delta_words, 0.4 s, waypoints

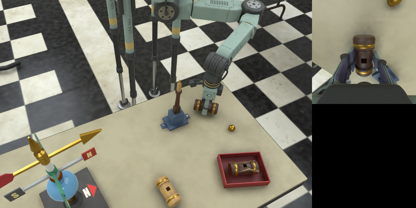R 221 881 693, 0 100 0, -26 0 -96, 43. Base. Camera 1657, 1 78 62, 100 -1 0

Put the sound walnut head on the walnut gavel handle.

R left 21 up 141 near 6 ccw 21 close 9 B500500500
